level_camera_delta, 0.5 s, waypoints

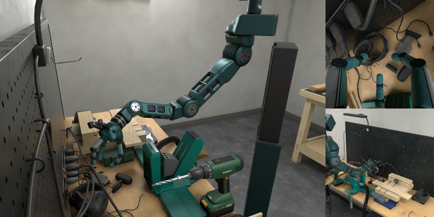R -240 552 801, -34 88 -32, 52 46 72, 66, tips 0 -41 152, 35 20 153, -36 21 152. Camera 1618, 0 38 93, 100 0 0

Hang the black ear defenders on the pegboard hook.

R500568500500500500501t500500500i500500500m500500500
